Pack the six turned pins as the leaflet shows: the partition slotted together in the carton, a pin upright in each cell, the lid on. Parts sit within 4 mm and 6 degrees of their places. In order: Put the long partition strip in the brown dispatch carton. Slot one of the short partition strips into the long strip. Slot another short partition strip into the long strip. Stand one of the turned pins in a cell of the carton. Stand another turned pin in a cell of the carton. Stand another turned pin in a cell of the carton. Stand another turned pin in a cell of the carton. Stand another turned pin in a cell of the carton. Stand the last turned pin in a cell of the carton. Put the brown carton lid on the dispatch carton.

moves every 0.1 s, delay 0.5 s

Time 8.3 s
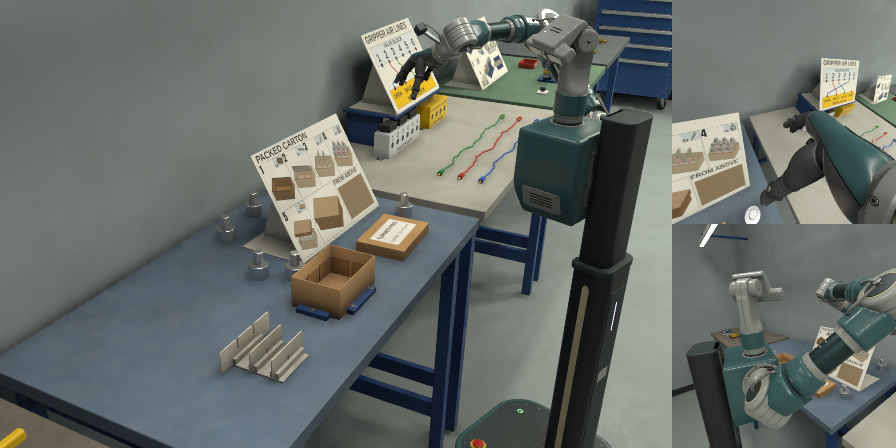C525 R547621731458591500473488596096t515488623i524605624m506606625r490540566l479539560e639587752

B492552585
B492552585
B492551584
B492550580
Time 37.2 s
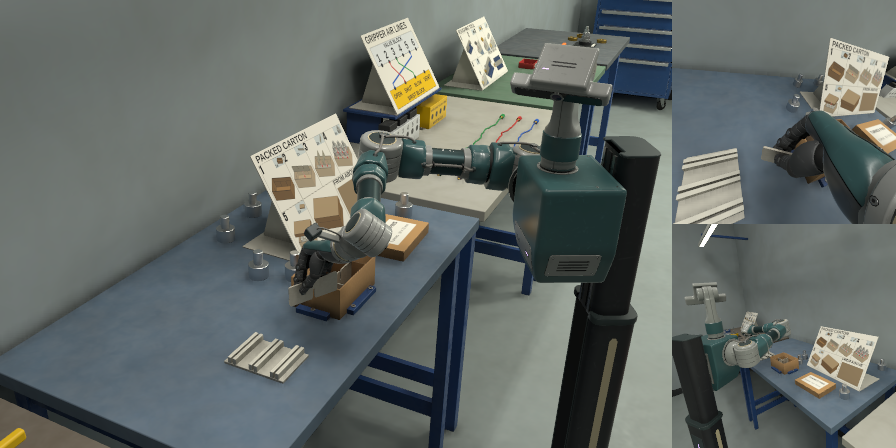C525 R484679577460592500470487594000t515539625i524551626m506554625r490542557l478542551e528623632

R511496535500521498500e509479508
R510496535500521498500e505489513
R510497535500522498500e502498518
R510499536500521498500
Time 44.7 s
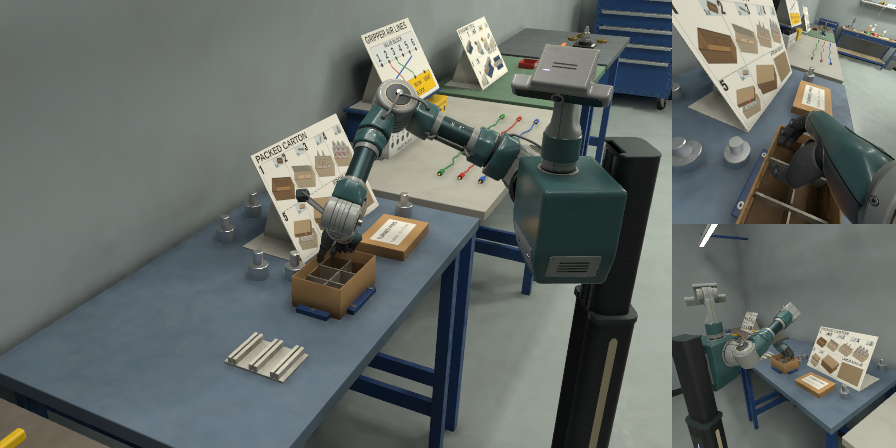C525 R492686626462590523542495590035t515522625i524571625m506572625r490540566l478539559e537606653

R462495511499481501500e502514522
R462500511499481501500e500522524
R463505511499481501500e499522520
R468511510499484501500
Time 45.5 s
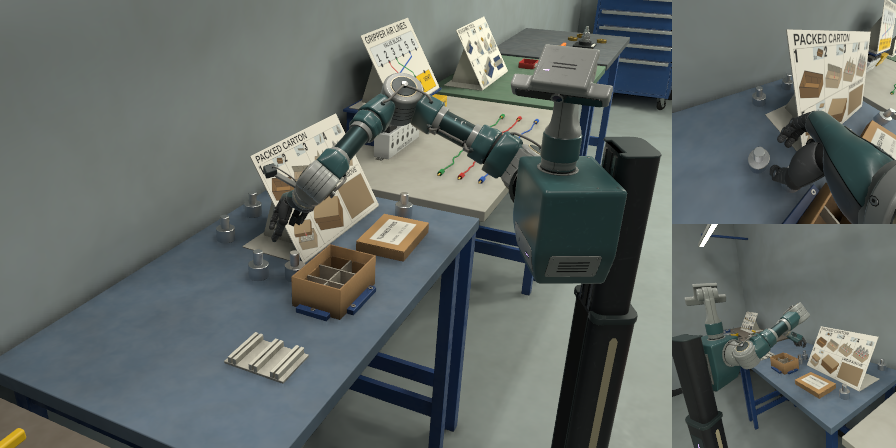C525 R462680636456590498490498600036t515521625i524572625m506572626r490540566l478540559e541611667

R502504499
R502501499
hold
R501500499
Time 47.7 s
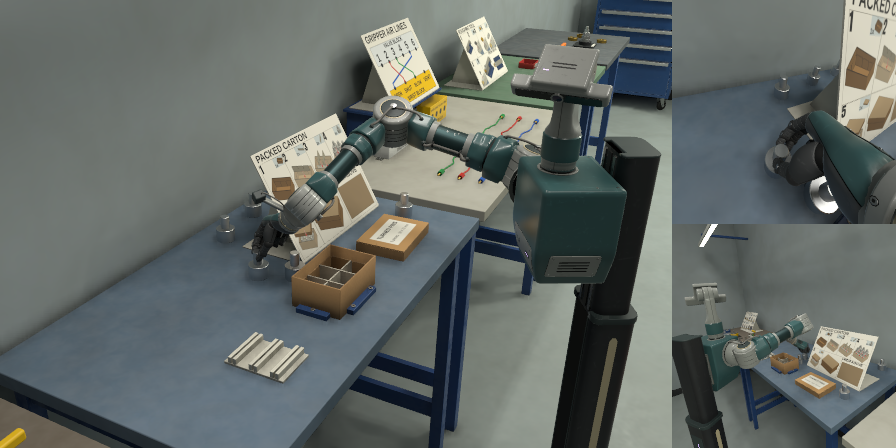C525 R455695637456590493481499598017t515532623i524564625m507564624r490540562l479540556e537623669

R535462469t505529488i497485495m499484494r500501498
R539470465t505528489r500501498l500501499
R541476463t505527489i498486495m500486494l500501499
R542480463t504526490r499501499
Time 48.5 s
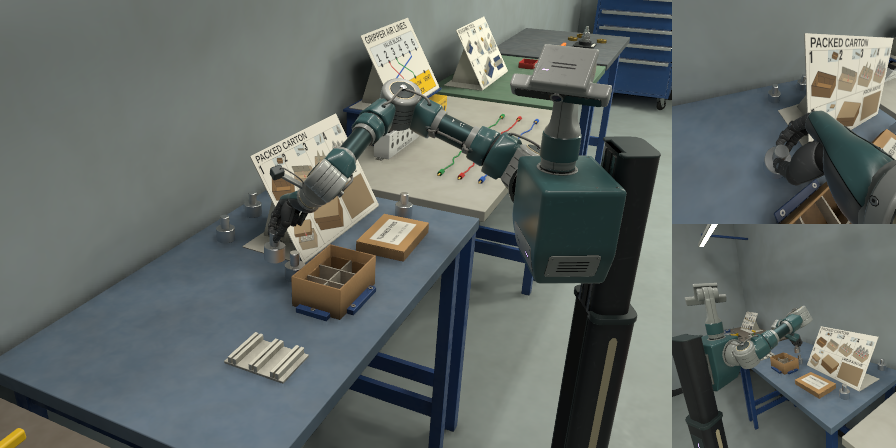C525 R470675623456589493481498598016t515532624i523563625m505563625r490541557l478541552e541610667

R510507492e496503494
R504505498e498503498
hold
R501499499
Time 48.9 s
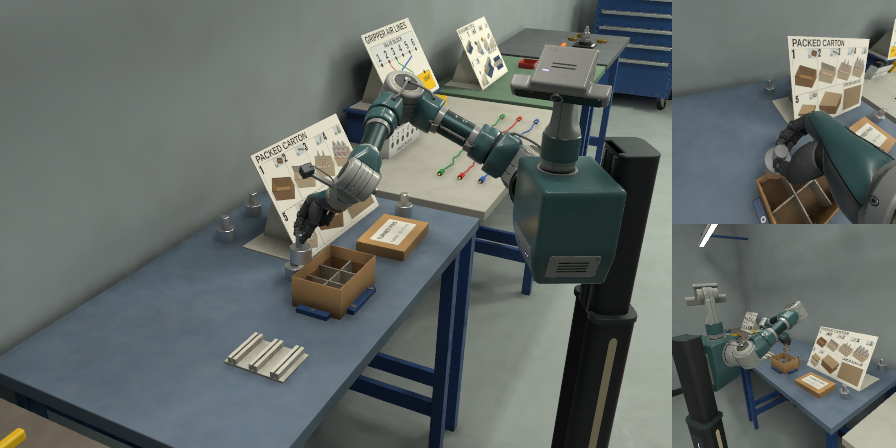C525 R485670609456589493481498598016t515532624i524563625m506563625r490543556l478542551e540606660

hold
hold
R502498499t504521492m499489495
hold
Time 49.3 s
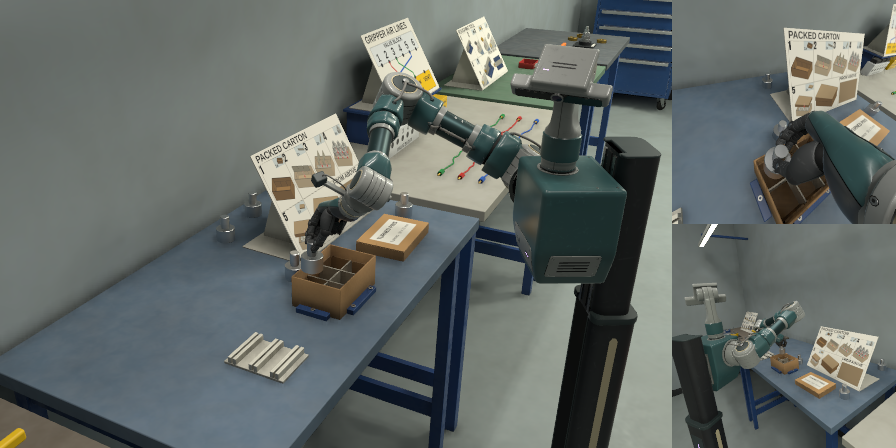C525 R488674606456590493481499598017t515532624i523563625m506563625r490543556l478542551e539606659

R502499499
R501507498501500499500
R500516498501500498500t503522492i499489496
R500522498
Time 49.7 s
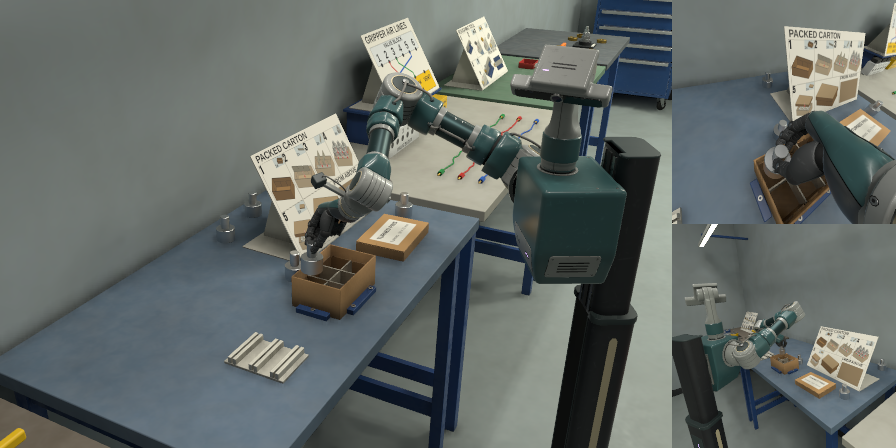C525 R488674606456590493481499598017t515532624i523563625m506563625r490543556l478542551e539606658

R501522499501500500500
R502523500
R502525499
R502524499
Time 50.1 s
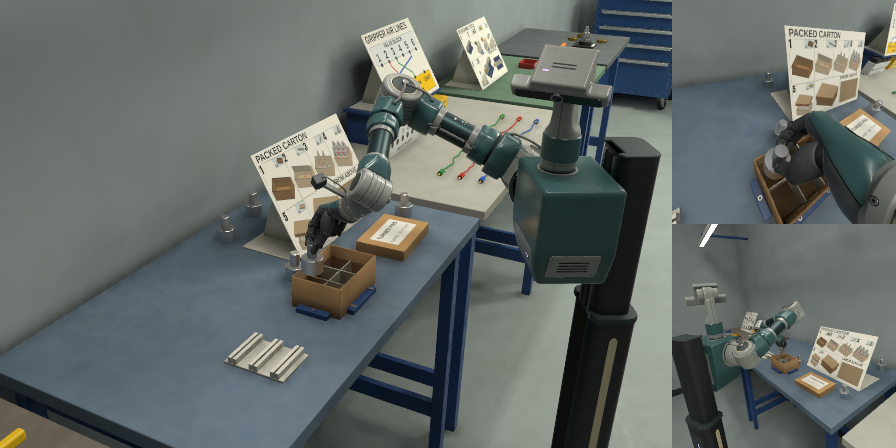C525 R488676606457590493481498598016t516532624i523564625m506563625r490543556l478542551e537608657

R501524499t502517495i498492498m500492497
R501515500t501506498i499497499m500497499
Rt500499500i500501500m500501500
R503501500i500501500m500502500
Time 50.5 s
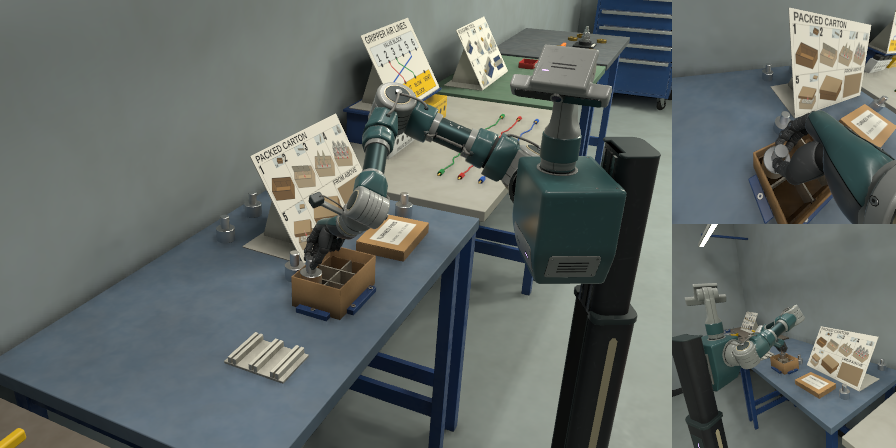C525 R488686606458590494481498598016t516532624i524563625m506563624r490543556l478542551e535614656

Rt499499500i500502500m500503500
Rt499498500i500502500m500503500
Rt499497499i500503499m500503500
Rt500497499
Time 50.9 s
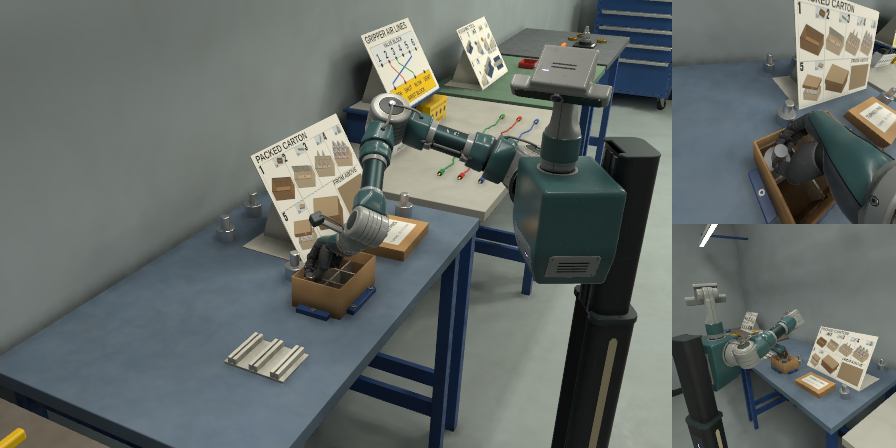C525 R487694606457590494481498598017t516531624i524564625m506562624r490543556l478542551e533618655

Rt500497500i500501500r500499502l500499501
R501493500m500501501r500498504l500498504
R500482501r500497505l501497504
R495474513500498500500t500496500i500504500m501505500r500499506l501499505
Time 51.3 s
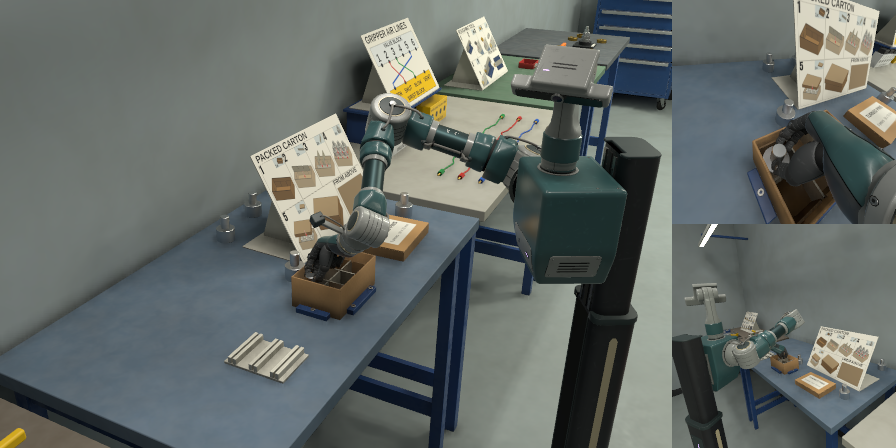C525 R488695606458590494481498598023t516528624i524567625m506566624r490543556l478542551e533618655

R488475532499494500500m501504500
R482483549499491500500t500497500r500500504l500500503
R480490556499490500500e529495554
R481498550500491500500m500501500r500500502l500500502
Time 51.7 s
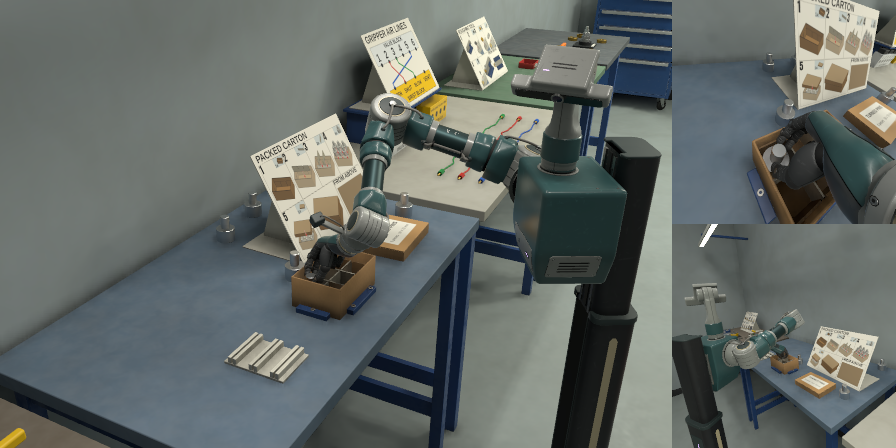C525 R488693606458590494481498598028t515525624i524568625m506568625r490541559l478540553e534616656

R485504539500493500500
R491508524500496500500r500500501
R497508511
R500506502
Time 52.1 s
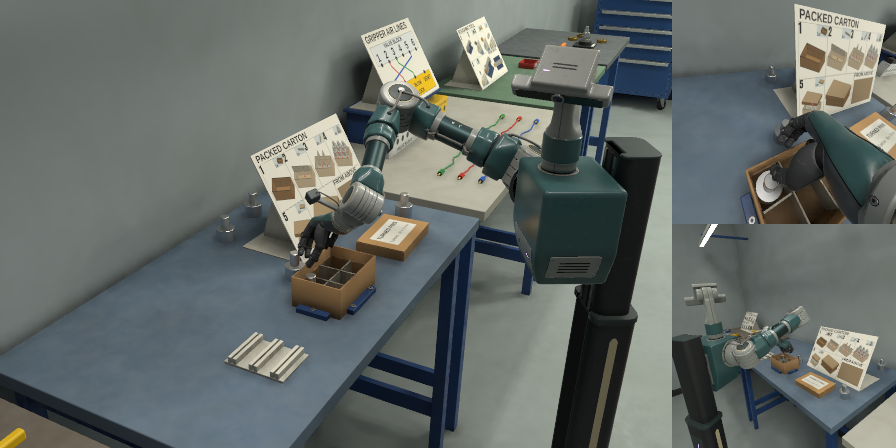C525 R482685621459590490472498596035t515522624i524572625m507572625r490540564l478539558e543612673

R501504498
hold
hold
hold
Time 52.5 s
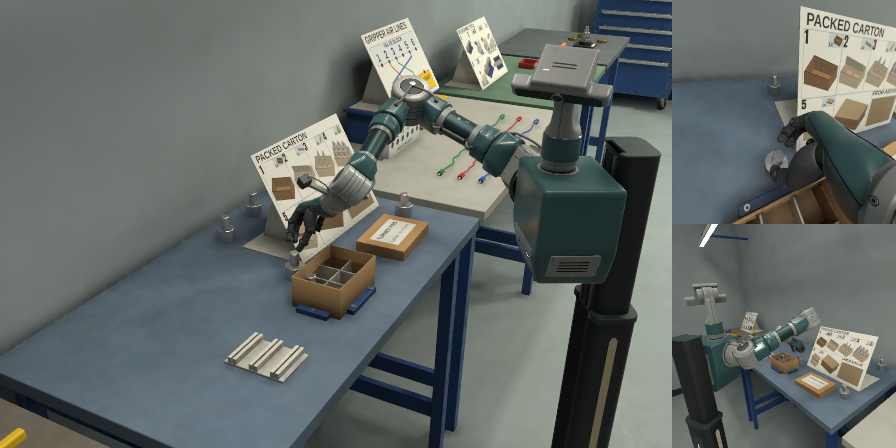C525 R477686635460591485464499593036t515521624i524572625m507572625r490540566l478539559e549615683

R501509500
R500518500501500501500t500507499i499497500m500497499r500500499l501500499
R500519500t500501500i499499500m500498500r501500500l501500500
R501512499t500506500i500493500m500493500r500500501
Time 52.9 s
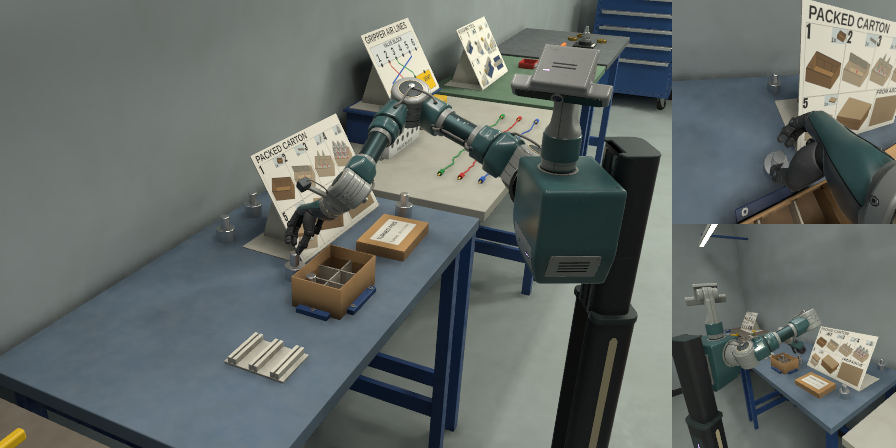C525 R477688635460591486464499593036t515521624i524572625m507572625r490540566l478539559e549615682

R502506499t500508501i500490500m500490501r500500501
R502503499t501512498i499494499m499495499r500500499l500500499
R501501499t500499500i500499500m500499500r500500499l500500501
Rt500504498i500497499m500496498l500499500
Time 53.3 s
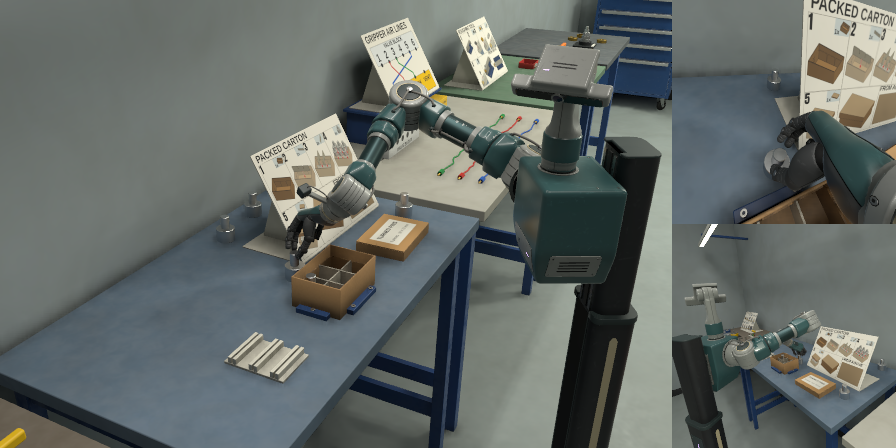C525 R477693635459590486464498593031t515525624i523571625m507571625r490540566l479539559e547618682

Rt501517495i499489498m500489497r500500498l500500499
Rt503531488i498483495m499483493r500500497l501500497
Rt504534485i497482494m499482492
R501493498r500500497l501501497
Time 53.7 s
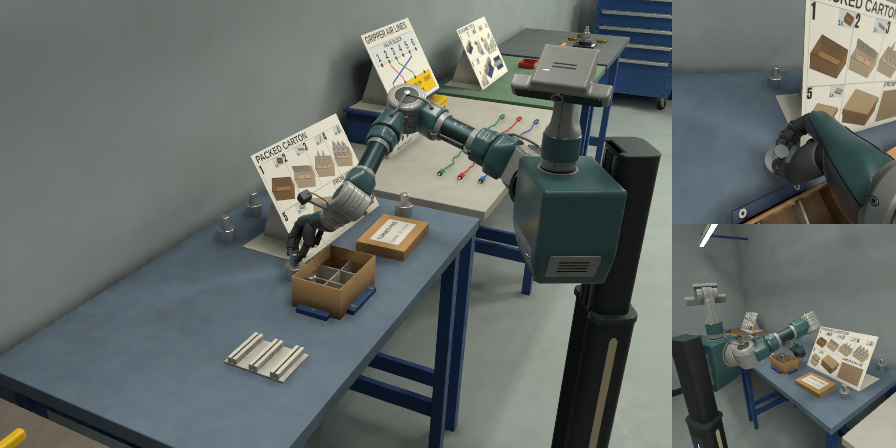C525 R477695635459590486464498593020t515530624i523565625m506565625r490540565l479539559e547619682

R501482498500501500500t504531487i497484494m499484493r500500497
R502465497500503501500t504528488i498485494m498485493l500500498
R506450494499506501500t503525490i498487495m499486494r500500497l500500498e508476498
R513443488499507500500t503522492i498489496m499488495l500500498e507472493
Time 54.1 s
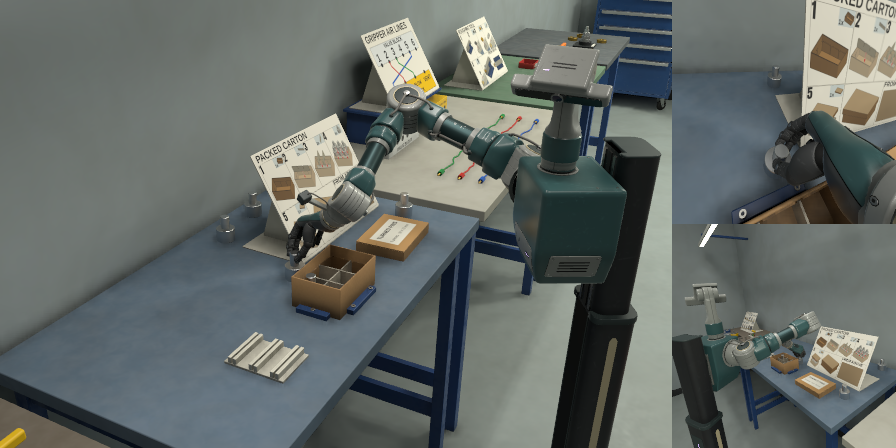C525 R477695635459590486464498593016t515532624i524562625m507563625r490540563l479539557e547619682

R520446481500508500500t503520494i498490497m500489496r500501497l500501498e504473488
R528459474500509500500t503518494i498491497m499490496l500501498e500478484
R535476467500509500500t503517494i499492497m500491496e494483477
R535493467500507500500t503516495r499501499l500501499e490490476
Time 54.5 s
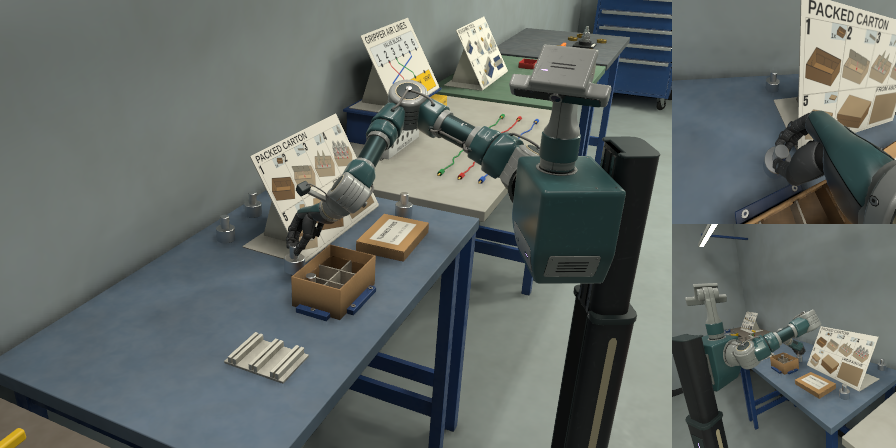C525 R478685635459590488468498595016t515532624i524562625m506562625r490540560l479540554e549614681

R529506474500505500500t502515495m500492496l500501499e489498479
R519513484t502517494m500491496r499501499e491503486
R509511493500501500500t502519493i498491497r500502499
R503506498t503520493
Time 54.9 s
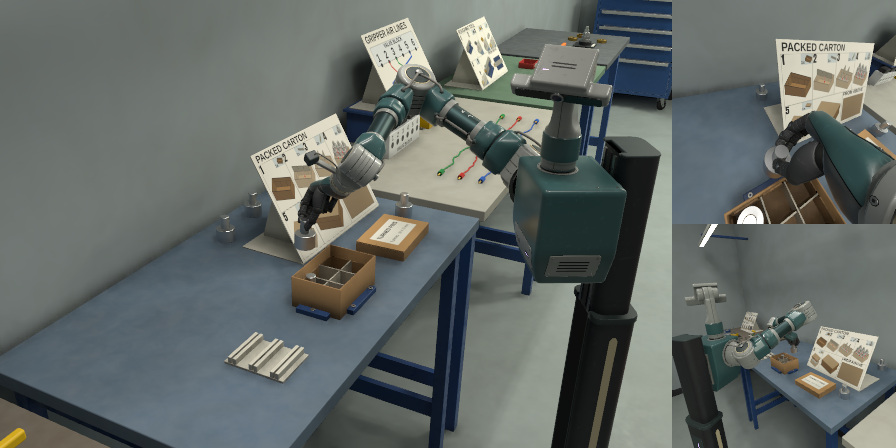C525 R487669626457590492480499598016t515531624i523563625m506562625r491541557l479541552e549604675

Rt503521493i498490497m500490496
R502500498
hold
hold
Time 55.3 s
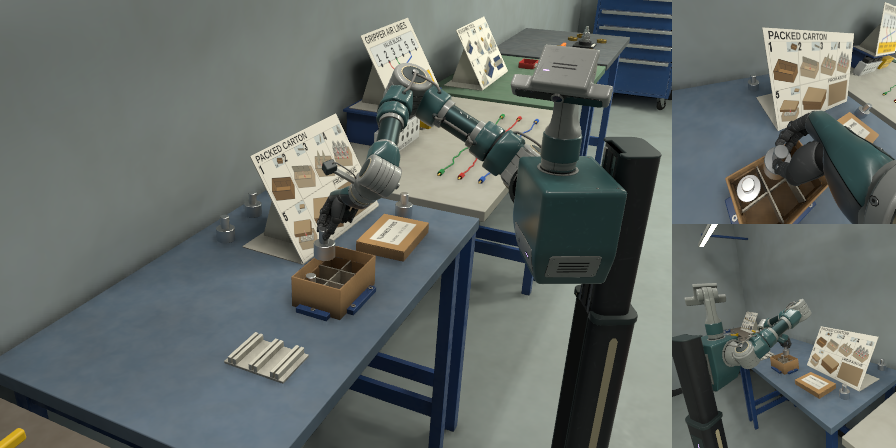C525 R495672618457590494484499599017t515531624i524562625m506562625r490542556l478542551e545604669

Rt503520493
Ri499491497
R501499499t503519494m499490496
R500507500502500500500
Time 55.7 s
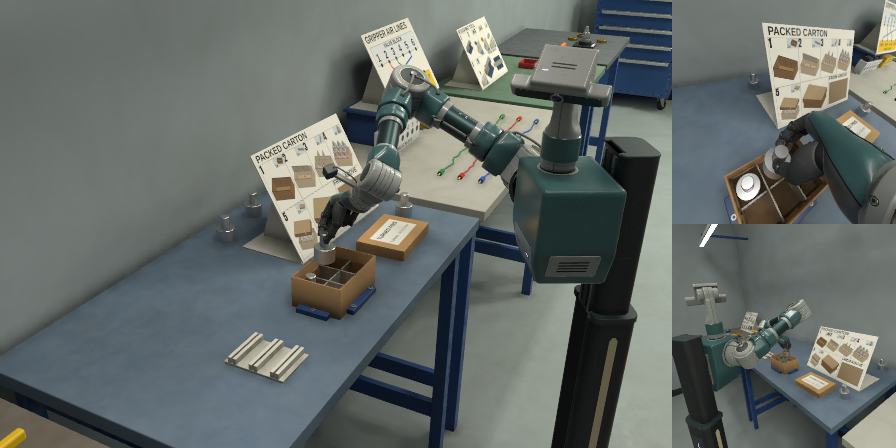C525 R495674618457590494484499599017t515531624i523562625m506562625r490543556l478542551e545604669

R499516501503500499500t503518494
R500521500m500491496
R501522500
R502523499
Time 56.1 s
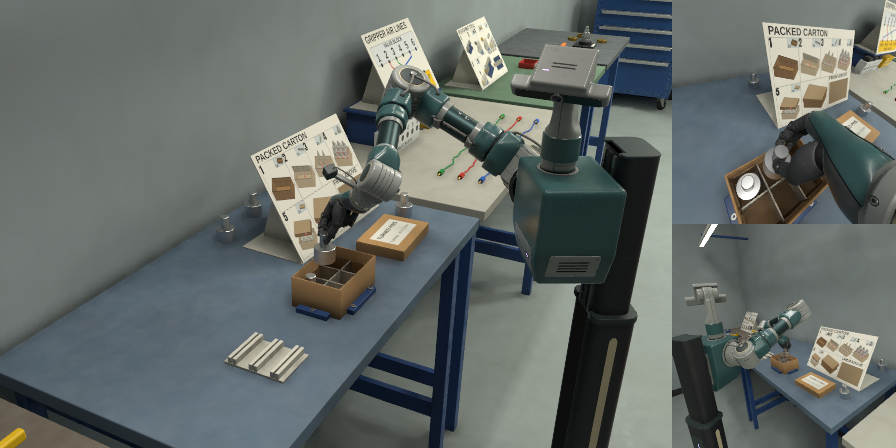C525 R495674618457590494484499599017t515531624i524562625m506562625r490543556l478542551e544605669

R502525499
R502524499
R501523500501500500500t502513496i499494498m500493497
R501515500t501505499i500498499m500498499
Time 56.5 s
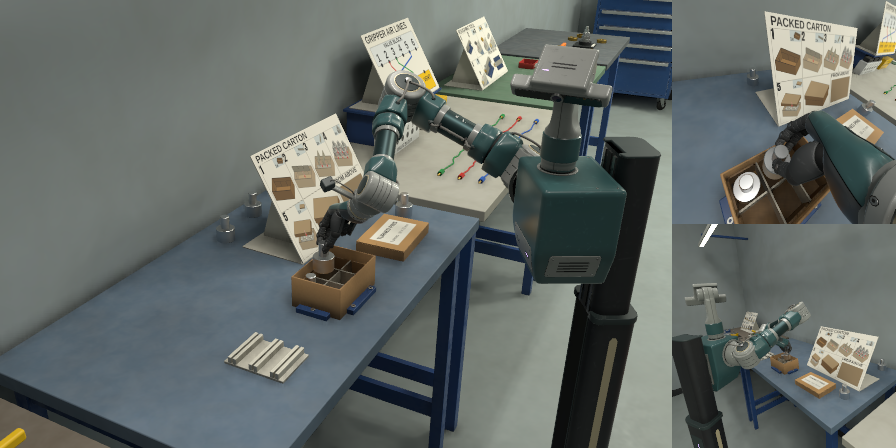C525 R494682619458591496484497599017t515531624i524562625m506562625r490543556l478542551e541609667

R501506499t500499500i500501500m500501500
Rt500499500i500501500m500501500
Rt500498500i500502500m500502500
Rt500498500i500502500m500502500
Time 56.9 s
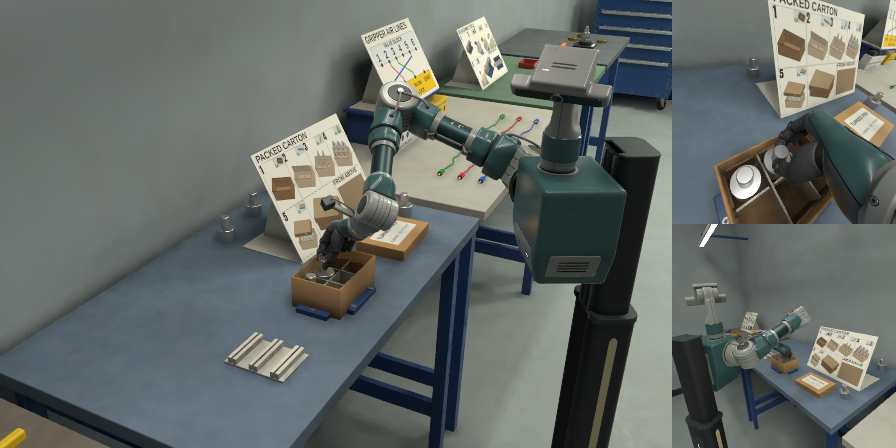C525 R494693619458591496484497599017t515531624i524562625m506562625r490543556l478542551e538615665

Rt500495500i500504500m500505500r500499501l500499501
Rt500496500r500499502
Rt500498500r500498506l501498505
R502495499t500497500i499504500m500504500r500499504l500499504
R501486499t500497500r500499507l501498504
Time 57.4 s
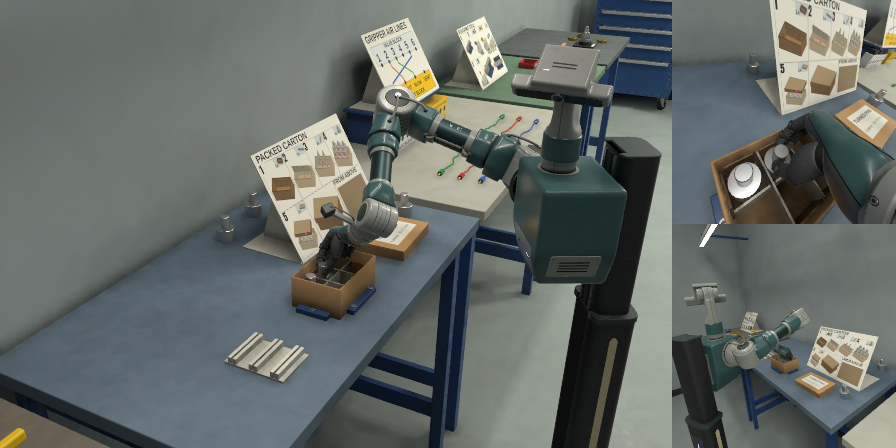C525 R494695619458591496484496599022t515528624i524565625m506565626r490543556l478542551e538616665

R500476504499500499500t500497500l501499503
R498470513498501497500r500499504
R497469525498502494500i500501500l500500502
R496473533498502493500e524488531
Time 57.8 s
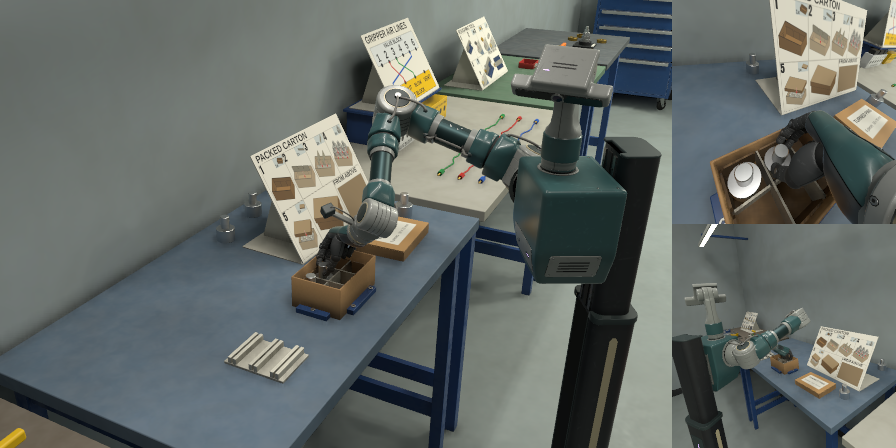C525 R495694619458591496484496599030t515524624i524569625m506570626r490541561l478540555e538615665

R496481533498501494500l500500501e523492530
R497490527498500496500l500500501
R498497518499500497500
R499500508
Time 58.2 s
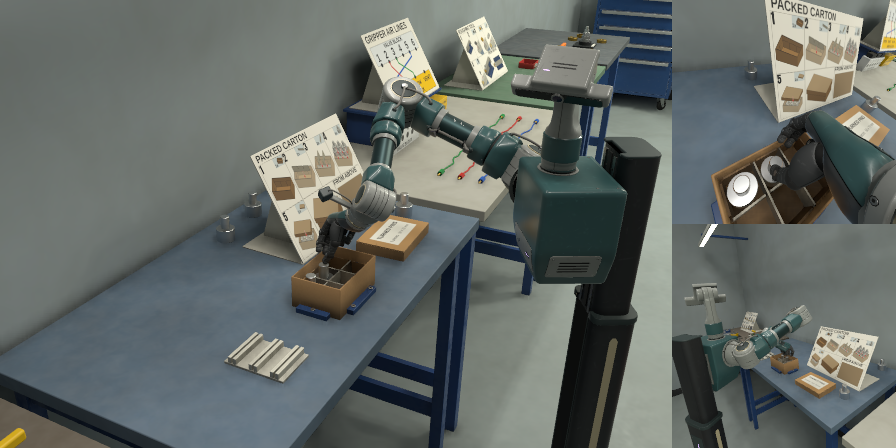C525 R494684624462592495485499599035t515522624i523572625m506572626r490540565l479539558e544610672

hold
hold
hold
hold
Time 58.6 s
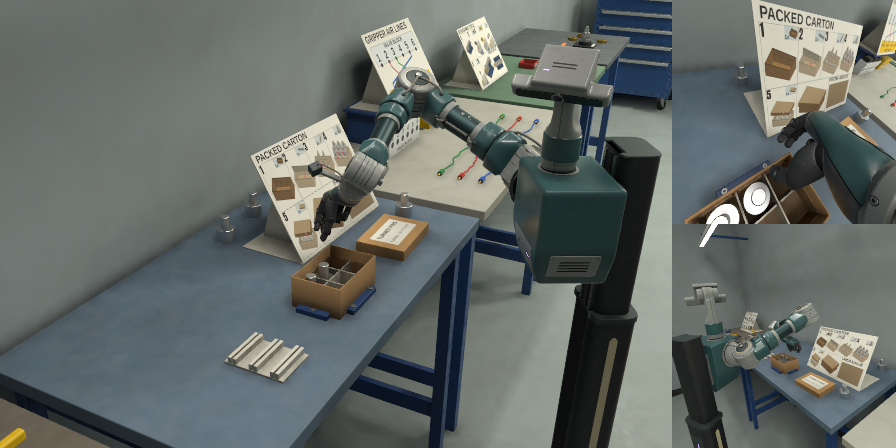C525 R493679636468595493486503599036t515522624i523572625m506572626r490540566l478539559e551609682

R501496499
R501492499e500493500
R501486499e500487500
R501482499e499482500
R501478499e500479500
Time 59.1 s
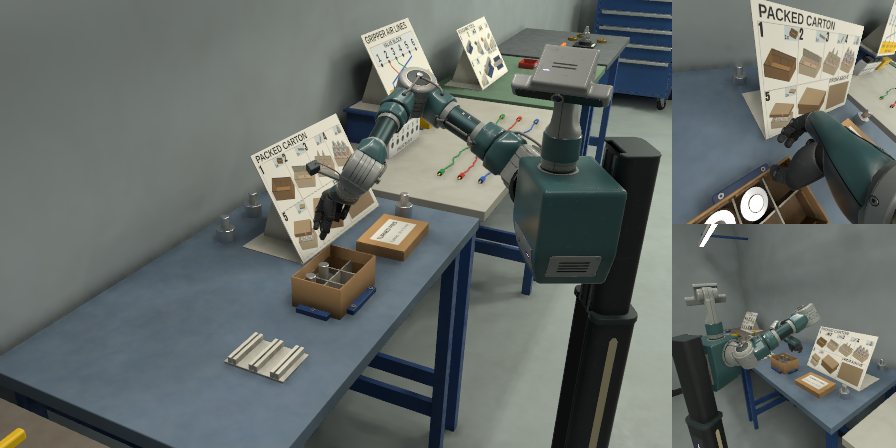C525 R493679636469595493486503599036t515522624i523572625m506572626r490540566l478539559e551609682

R501473499e501477501
R501473499e501477501
R501474499e500478501
R501475499e500477500
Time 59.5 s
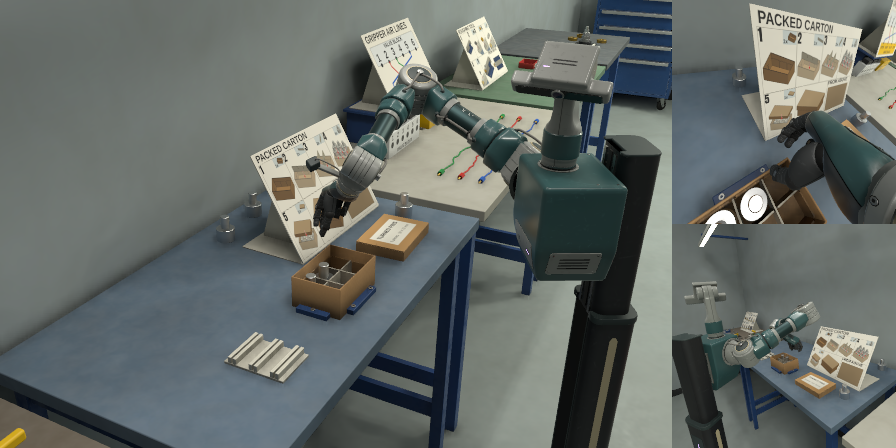C525 R493675636469595493486503599036t515522624i523572625m506572626r490540566l478539559e552604682

R501475499e500477500
R502476499e500477500
R502476499e500478500
R501478499e500479500
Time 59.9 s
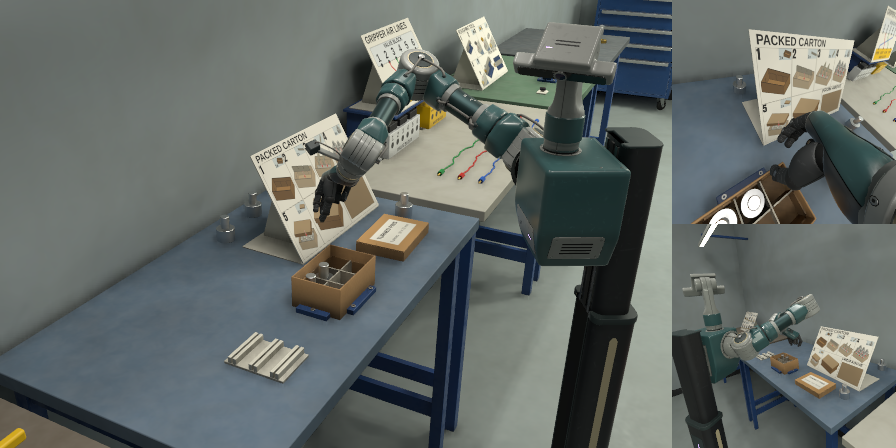C525 R493665636469595493486503599036t515522624i523572625m506572626r490540566l478539559e552594682

R501479499e499480500
R501478499e499479500
R502477499e500478500
R501476499e500478500
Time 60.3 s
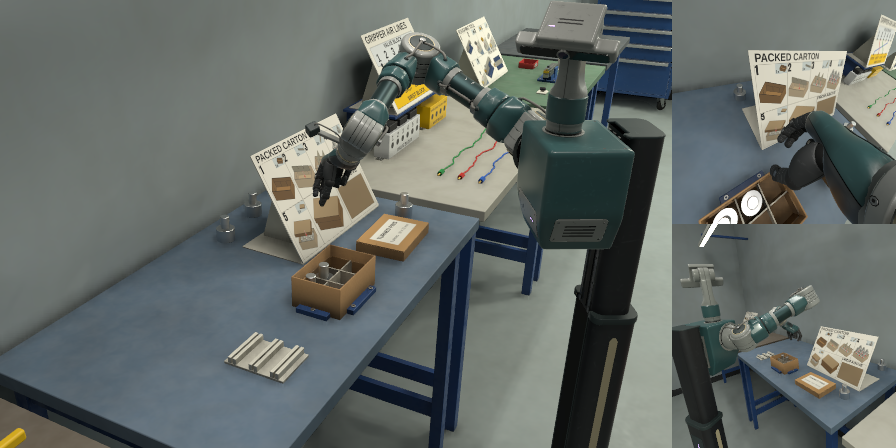C525 R493655636469595493486503599036t515522624i523572625m506572626r490540566l478539559e552585682

R501477499e500479500
R501477498e500479500
R502479499e500480500
R502479499e499480501
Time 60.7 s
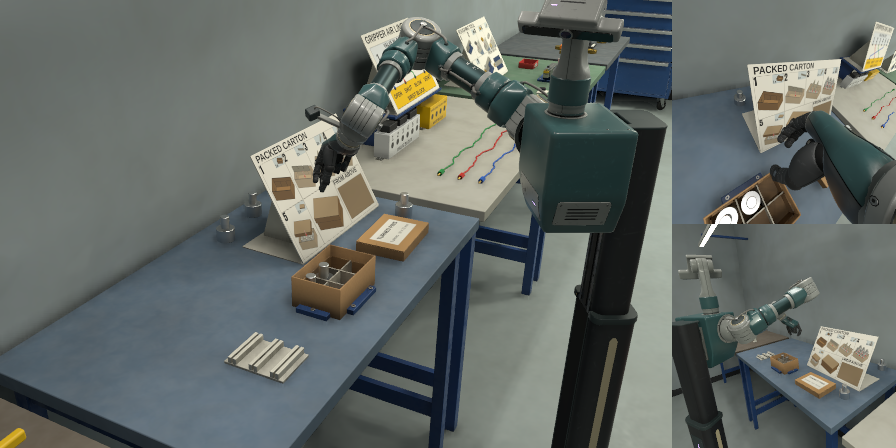C525 R493646636469595493486503599036t515522624i523572625m506572626r490540566l478539559e552576682

R501477499e500479501
R501477499e500479500
R501478498e500480500
R502481498e499481500
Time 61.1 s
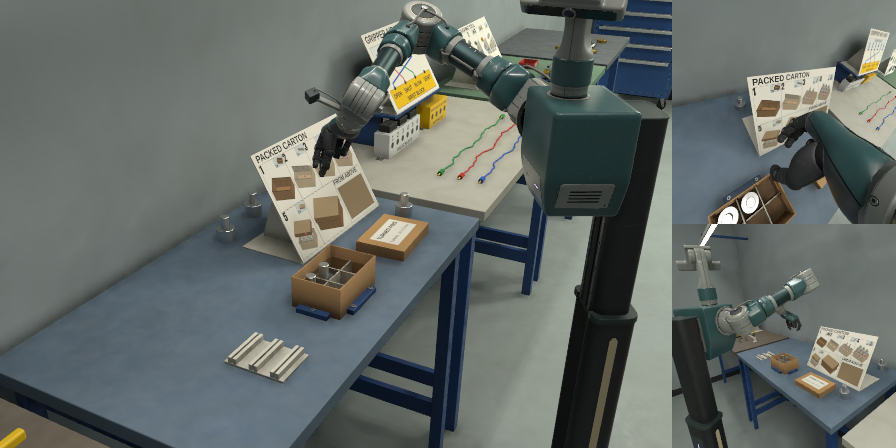C525 R493637636469595493486503599036t515522624i523572625m506572626r490540566l478539559e552567682

R501484499e498482500
R501489499e498486500
hold
hold
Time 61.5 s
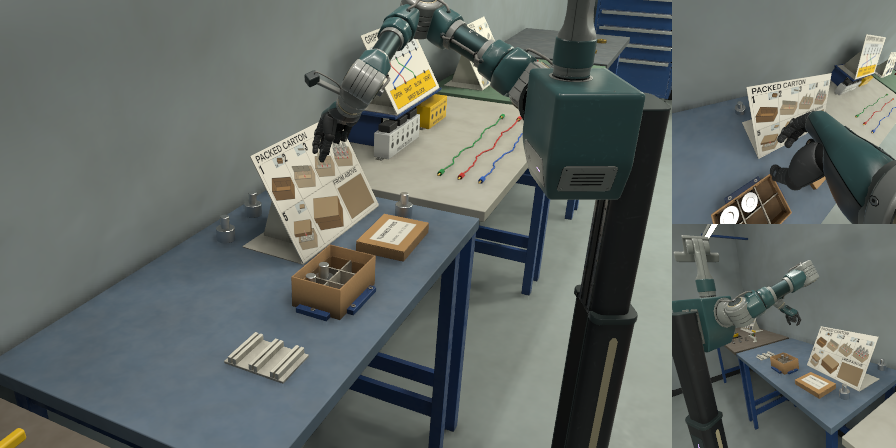C525 R493628636469595493486503599036t515522624i523572625m506572626r490540566l478539559e552558682

hold
hold
hold
hold
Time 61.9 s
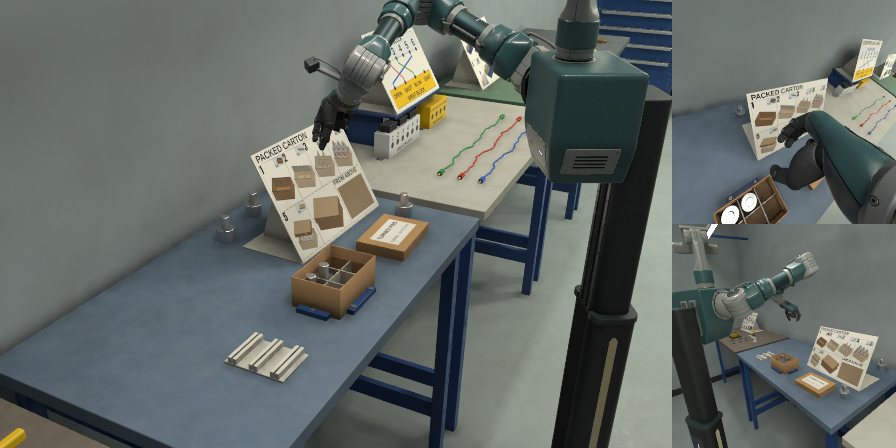C525 R493623636469595493486503599036t515522624i523572625m506572626r490540566l478539559e551552682

B502498500
B508493500
B518484499
R499500501 B529475499
B539467499
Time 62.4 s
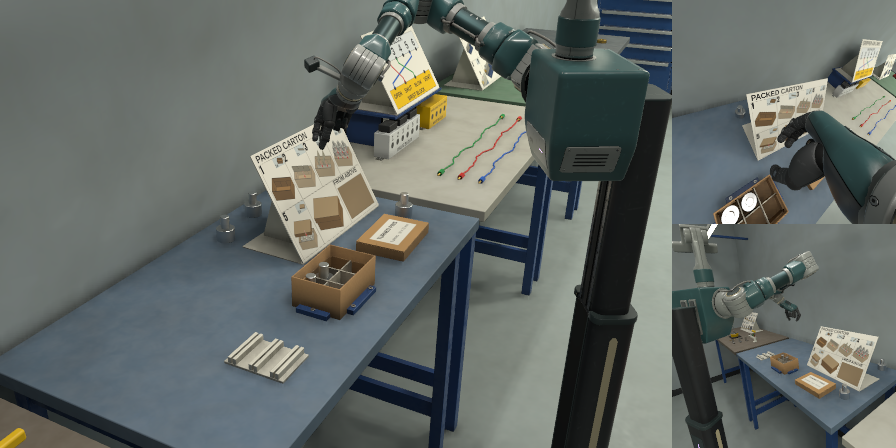C525 R493623636469595493486503599036t515522624i523572625m506572626r490540566l478539559e551552682

B545461500
B549458500
B549457500
B548459499
